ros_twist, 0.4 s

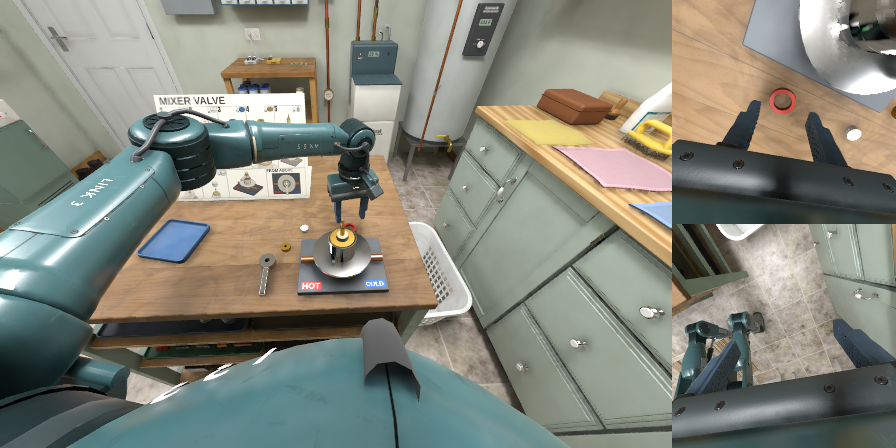R 311 -439 255, 0 0 -100, 0 -100 0, 110. L 542 50 56, -2 1 -100, -41 91 1, 54. Base. Head 10 46. Camera 109 14 469, 69 12 -72, 17 -99 0

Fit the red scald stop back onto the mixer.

right_twist: {linear: {x: 0.000, y: 0.000, z: 0.000}, angular: {x: 0.00, y: 0.00, z: 0.00}}
right_gripper: {position: 0.110}
left_twist: {linear: {x: 0.003, y: -0.002, z: -0.023}, angular: {x: 0.00, y: 0.00, z: -0.07}}
left_gripper: {position: 0.054}
cmd_vel: {linear: {x: 0.000, y: 0.000}, angular: {z: 0.000}}
head: {pan: 0.00, tilt: 0.00}
